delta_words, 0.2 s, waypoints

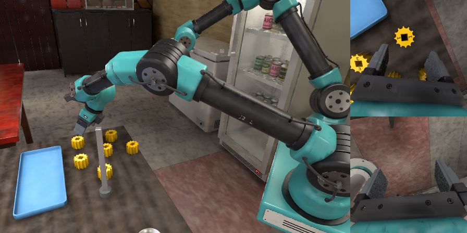R -22 346 1015, -37 93 9, -44 -26 86, 94. L -339 504 843, -46 88 12, 24 0 97, 72. Camera 602, 2 46 89, 100 -5 0

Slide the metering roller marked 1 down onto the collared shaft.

R right 0 L left 10 down 6 near 2
